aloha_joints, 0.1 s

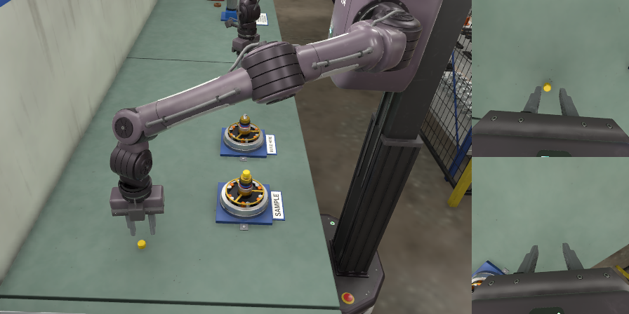R joints 113 77 -130 121 -73 -4 -14, 367 -341 122, 0 0 -100, -57 -82 0, 47. L joints 92 37 -132 52 -57 25 -149, 585 410 54, -1 -1 -100, -99 -15 1, 34. Torso joints 771. Base. Camera 377 1003 762, 0 -78 -62, -100 -4 5
[1.606, 0.651, -2.298, 0.916, -0.992, 0.436, -2.603, 0.31, 1.978, 1.348, -2.261, 2.106, -1.267, -0.077, -0.250, 0.43, 0.771, 0.000, 0.000, 0.000]

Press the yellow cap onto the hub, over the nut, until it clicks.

[1.581, 0.633, -2.301, 0.854, -0.985, 0.455, -2.591, 0.31, 1.978, 1.350, -2.261, 2.108, -1.268, -0.078, -0.251, 0.43, 0.771, 0.000, 0.000, 0.000]
